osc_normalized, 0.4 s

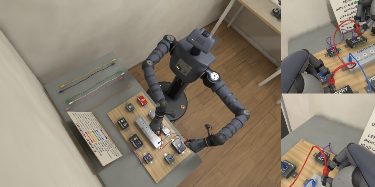R 631 234 198, -6 50 -87, 100 6 -3, 0, tips 16 42 122, 15 63 128, 7 45 63, -10 43 56, -21 38 54. L 536 405 197, -2 -40 -92, -98 19 -6, 0, tips 14 -37 122, 18 -58 124, 6 -45 63, -10 -42 56, -21 -38 54. Base. Camera 1057 255 1448, -38 -23 -89, -71 69 12

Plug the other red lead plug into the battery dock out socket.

[0.029, -0.007, -0.390, 0.121, -0.092, 0.115, 1.00, 0.000, 0.000, 0.000, 0.000, 0.000, 0.000, 0.000, 0.000, 0.000, 0.000, 0.000, 0.000, 0.000, 0.000, 0.000, 0.014, -0.008, -0.389, -0.234, 0.208, 0.169, 1.00, 0.000, 0.000, 0.000, 0.000, 0.000, 0.000, 0.000, 0.000, 0.000, 0.000, 0.000, 0.000, 0.000, 0.000, 0.000, 0.000, 0.000, 0.000]
